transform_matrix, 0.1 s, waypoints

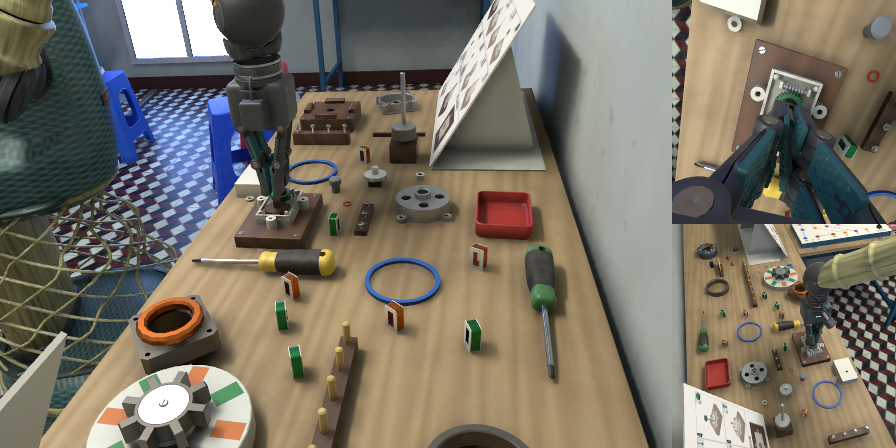R 562 -606 78, 0 0 -100, 94 -35 0, 4. Camera 562 -1341 423, 10 86 -51, 98 -16 -8
matrix: 0.348 0.938 0.000 0.562 0.938 -0.348 0.003 -0.606 0.003 -0.001 -1.000 0.078; gripper: 0.004

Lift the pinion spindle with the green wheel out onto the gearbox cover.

matrix: 0.333 0.943 0.004 0.562 0.943 -0.333 -0.001 -0.606 0.000 0.004 -1.000 0.099; gripper: 0.000
